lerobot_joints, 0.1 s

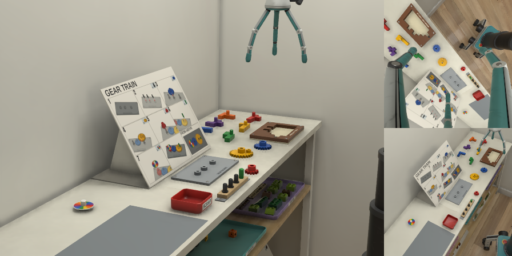R joints -1 135 -29 124 -59 46 100, 311 -414 319, 0 0 -100, 0 100 0, 175, tips 0 -96 200, 83 48 200, -83 48 200. Torso joints 481. Base. Camera 391 1504 611, 9 -96 -26, -100 -9 0
{"j1.pos": -0.8, "j2.pos": 134.7, "j3.pos": -29.1, "j4.pos": 124.5, "j5.pos": -59.1, "j6.pos": 46.1, "j7.pos": 100.0, "grip.pos": 100, "thumb_x.pos": 0.0, "thumb_y.pos": -96.2, "thumb_z.pos": 199.6, "index_x.pos": 83.2, "index_y.pos": 48.0, "index_z.pos": 199.6, "middle_x.pos": -83.2, "middle_y.pos": 48.0, "middle_z.pos": 199.6, "t1.pos": 480.6, "forward.pos": 0.0, "left.pos": 0.0, "turn_left.pos": 0.0}

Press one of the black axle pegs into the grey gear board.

{"j1.pos": -0.7, "j2.pos": 134.5, "j3.pos": -29.3, "j4.pos": 124.3, "j5.pos": -59.1, "j6.pos": 46.1, "j7.pos": 99.8, "grip.pos": 100, "thumb_x.pos": 0.0, "thumb_y.pos": -96.2, "thumb_z.pos": 199.6, "index_x.pos": 83.2, "index_y.pos": 48.0, "index_z.pos": 199.6, "middle_x.pos": -83.2, "middle_y.pos": 47.9, "middle_z.pos": 199.6, "t1.pos": 480.5, "forward.pos": 13.2, "left.pos": 60.6, "turn_left.pos": 1.6}
